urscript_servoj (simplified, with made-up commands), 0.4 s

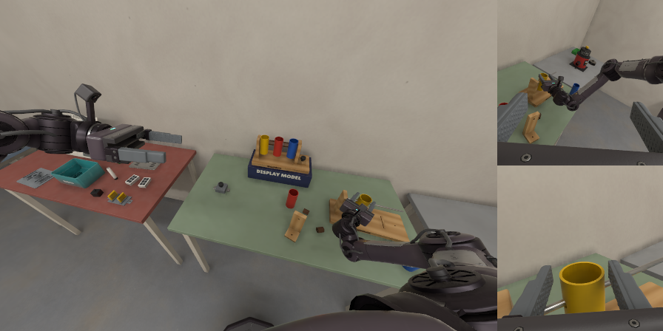R joints 20 59 -83 65 74 -63 -102, 422 -657 170, 44 -90 -2, -90 -44 0, 59. L joints 71 51 -48 97 -60 55 -104, 470 57 579, -23 -95 -19, -94 17 30, 110. Torso joints 880. Base. Camera 136 -25 797, 71 -21 -68, -28 -96 0
right: servoj([0.3452, 1.0348, -1.4511, 1.1297, 1.2964, -1.0972, -1.7775])
right: rq_move(119)
left: servoj([1.2468, 0.8968, -0.8427, 1.6970, -1.0486, 0.9551, -1.8065])
left: rq_move(0)
set_torso([0.880])
set_base([0.000, 0.000, 0.0000])

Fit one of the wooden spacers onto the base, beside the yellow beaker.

right: servoj([0.3903, 1.1615, -1.4564, 1.4227, 1.3304, -1.1085, -1.9266])
right: rq_move(133)
left: servoj([1.2479, 0.8959, -0.8440, 1.6950, -1.0493, 0.9552, -1.8075])
set_base([0.000, 0.000, 0.0002])
